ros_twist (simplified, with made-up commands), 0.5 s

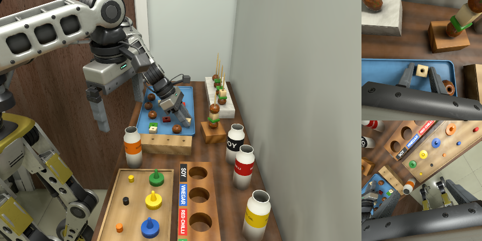R 497 -100 261, 1 9 -100, -24 -97 -9, 110. L 556 266 21, 57 2 -82, 4 -100 0, 35. Base. Camera 743 -558 551, -21 82 -53, 97 25 0

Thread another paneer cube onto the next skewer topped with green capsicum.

right_twist: {linear: {x: 0.000, y: 0.000, z: 0.000}, angular: {x: 0.00, y: 0.00, z: 0.00}}
right_gripper: {position: 0.110}
left_twist: {linear: {x: 0.000, y: -0.001, z: 0.001}, angular: {x: 0.00, y: 0.00, z: 0.00}}
left_gripper: {position: 0.019}
cmd_vel: {linear: {x: 0.000, y: 0.000}, angular: {z: 0.000}}
